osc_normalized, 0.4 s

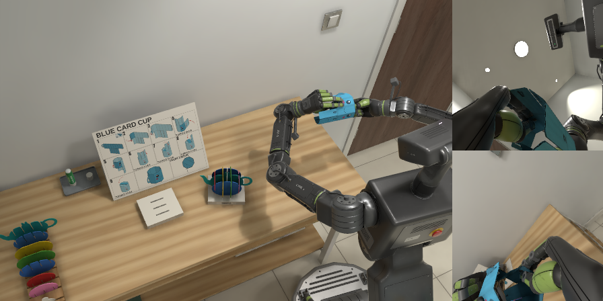R 524 -19 319, 11 99 -8, 80 -14 -58, 0, tips 15 41 124, 24 50 126, 6 52 125, -10 42 56, -22 42 51. L 497 28 380, -18 -98 8, 39 -14 -91, 0, tips 15 -42 124, 25 -52 126, 6 -52 125, -10 -43 56, -22 -42 51. Base. Camera -552 822 1643, 59 -20 -79, -28 -96 3

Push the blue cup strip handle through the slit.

[0.046, 0.000, 0.012, 0.003, -0.129, -0.001, 1.00, 0.000, 0.000, 0.000, 0.000, 0.000, 0.000, 0.000, 0.000, 0.000, 0.000, 0.000, 0.000, 0.000, 0.000, 0.000, 0.000, 0.000, 0.000, 0.000, 0.000, 0.000, 1.00, 0.000, 0.000, 0.000, 0.000, 0.000, 0.000, 0.000, 0.000, 0.000, 0.000, 0.000, 0.000, 0.000, 0.000, 0.000, 0.000, 0.000, 0.000]
